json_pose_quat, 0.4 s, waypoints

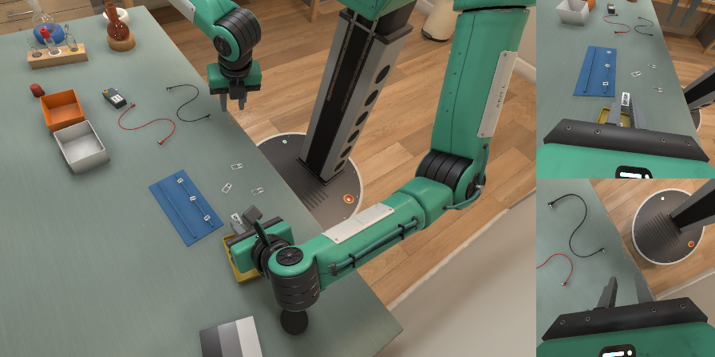R 376 -27 97, -8 -16 -98, -89 46 0, 32. L 543 214 46, -16 -79 -59, -98 20 0, 15. Camera 731 430 631, -43 -37 -82, -75 66 9
{"right": {"position": [0.376, -0.027, 0.097], "rotation": [0.077, 0.515, -0.852, 0.048], "gripper": 0.032}, "left": {"position": [0.543, 0.214, 0.046], "rotation": [0.351, 0.564, -0.689, 0.288], "gripper": 0.015}}

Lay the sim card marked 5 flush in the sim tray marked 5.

{"left": {"position": [0.575, 0.279, 0.039], "rotation": [0.338, 0.594, -0.664, 0.303], "gripper": 0.010}}
